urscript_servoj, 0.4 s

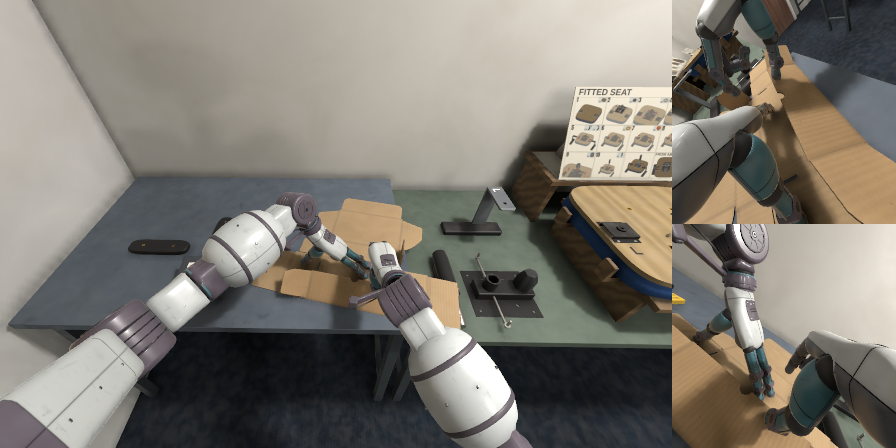R joints 21 19 -31 113 -12 -57 36, 656 -59 79, 41 4 -91, 91 9 41, 45, tips 26 13 152, 21 104 153, 8 54 93. L joints 54 24 -46 77 65 -75 -66, 713 84 4, 13 15 -98, 7 98 16, 119, tips 20 17 150, 41 -179 117, 11 -196 118. Torso joints 538. Base. Head 5 44. Camera 142 8 741, 72 6 -69, 9 -100 0
servoj([0.3666, 0.3284, -0.5340, 1.9806, -0.2041, -0.9907, 0.6299]) # right
rq_move(158) # right
set_thumb([0.026, 0.013, 0.152]) # right
set_index([0.021, 0.104, 0.153]) # right
set_middle([0.008, 0.054, 0.093]) # right
servoj([0.9338, 0.4238, -0.8088, 1.3427, 1.1321, -1.3044, -1.1508]) # left
rq_move(0) # left
set_thumb([0.020, 0.017, 0.150]) # left
set_index([0.041, -0.179, 0.117]) # left
set_middle([0.011, -0.196, 0.118]) # left
set_torso([0.538])
set_base([0.000, 0.000, 0.0000])
set_head([0.0859, 0.7680])

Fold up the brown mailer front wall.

servoj([0.3657, 0.3302, -0.5305, 1.9482, -0.2365, -0.9254, 0.6406]) # right
rq_move(190) # right
set_thumb([0.023, 0.018, 0.153]) # right
servoj([0.9631, 0.4082, -0.8652, 1.3187, 1.0616, -1.3385, -1.1433]) # left
set_thumb([0.021, 0.013, 0.152]) # left
set_index([0.031, -0.174, 0.122]) # left
set_middle([-0.001, -0.183, 0.133]) # left
set_torso([0.536])
set_base([0.000, 0.000, 0.0003])
